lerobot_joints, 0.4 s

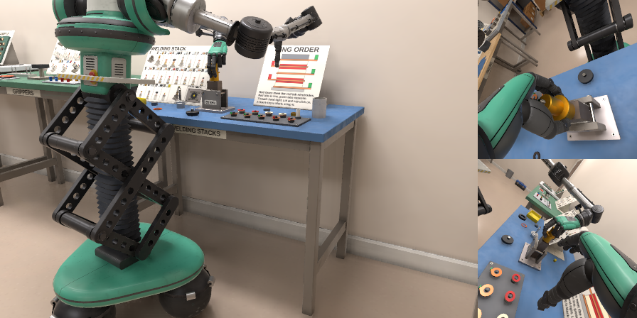R joints 42 61 -20 82 126 -94 -77, 463 -311 980, 0 43 -90, 0 90 43, 96, tips 15 -12 123, 21 106 124, 4 106 125, -13 107 122, -28 104 102. L joints 91 5 -89 56 121 -94 -103, 472 -50 906, 0 -1 -100, 90 44 0, 34, tips 17 -21 124, 25 -70 126, 6 -70 125, -10 -43 56, -22 -42 51. Torso joints 239. Base. Camera -793 -1145 1049, 76 58 -30, 61 -79 -1
{"right_j1.pos": 42.4, "right_j2.pos": 61.4, "right_j3.pos": -20.2, "right_j4.pos": 81.6, "right_j5.pos": 126.2, "right_j6.pos": -94.5, "right_j7.pos": -77.5, "right_grip.pos": 100, "right_thumb_x.pos": 15.0, "right_thumb_y.pos": -12.1, "right_thumb_z.pos": 123.1, "right_index_x.pos": 21.1, "right_index_y.pos": 105.7, "right_index_z.pos": 124.2, "right_middle_x.pos": 4.0, "right_middle_y.pos": 106.3, "right_middle_z.pos": 125.3, "right_ring_x.pos": -12.5, "right_ring_y.pos": 106.7, "right_ring_z.pos": 121.6, "right_little_x.pos": -28.1, "right_little_y.pos": 104.4, "right_little_z.pos": 102.2, "left_j1.pos": 91.1, "left_j2.pos": 5.4, "left_j3.pos": -89.5, "left_j4.pos": 55.5, "left_j5.pos": 121.1, "left_j6.pos": -94.5, "left_j7.pos": -103.3, "left_grip.pos": 36, "left_thumb_x.pos": 17.3, "left_thumb_y.pos": -20.9, "left_thumb_z.pos": 124.3, "left_index_x.pos": 25.3, "left_index_y.pos": -70.2, "left_index_z.pos": 125.6, "left_middle_x.pos": 6.1, "left_middle_y.pos": -70.0, "left_middle_z.pos": 124.8, "left_ring_x.pos": -9.8, "left_ring_y.pos": -42.7, "left_ring_z.pos": 55.8, "left_little_x.pos": -21.7, "left_little_y.pos": -41.7, "left_little_z.pos": 50.9, "t1.pos": 239.1, "forward.pos": 0.0, "left.pos": 0.0, "turn_left.pos": 0.0}

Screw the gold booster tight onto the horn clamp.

{"right_j1.pos": 42.4, "right_j2.pos": 61.4, "right_j3.pos": -20.2, "right_j4.pos": 81.6, "right_j5.pos": 126.3, "right_j6.pos": -94.5, "right_j7.pos": -77.5, "right_grip.pos": 100, "right_thumb_x.pos": 14.9, "right_thumb_y.pos": -12.0, "right_thumb_z.pos": 123.1, "right_index_x.pos": 21.1, "right_index_y.pos": 105.6, "right_index_z.pos": 124.2, "right_middle_x.pos": 3.9, "right_middle_y.pos": 106.3, "right_middle_z.pos": 125.3, "right_ring_x.pos": -12.6, "right_ring_y.pos": 106.7, "right_ring_z.pos": 121.6, "right_little_x.pos": -28.2, "right_little_y.pos": 104.3, "right_little_z.pos": 102.2, "left_j1.pos": 91.2, "left_j2.pos": 5.1, "left_j3.pos": -89.6, "left_j4.pos": 55.4, "left_j5.pos": 121.2, "left_j6.pos": -94.8, "left_j7.pos": -102.7, "left_grip.pos": 50, "left_thumb_x.pos": 16.3, "left_thumb_y.pos": -13.1, "left_thumb_z.pos": 124.3, "left_index_x.pos": 24.9, "left_index_y.pos": -79.8, "left_index_z.pos": 125.4, "left_middle_x.pos": 6.1, "left_middle_y.pos": -78.4, "left_middle_z.pos": 124.7, "left_ring_x.pos": -9.8, "left_ring_y.pos": -41.7, "left_ring_z.pos": 57.8, "left_little_x.pos": -21.3, "left_little_y.pos": -41.3, "left_little_z.pos": 51.6, "t1.pos": 239.2, "forward.pos": 0.0, "left.pos": -0.1, "turn_left.pos": 0.0}
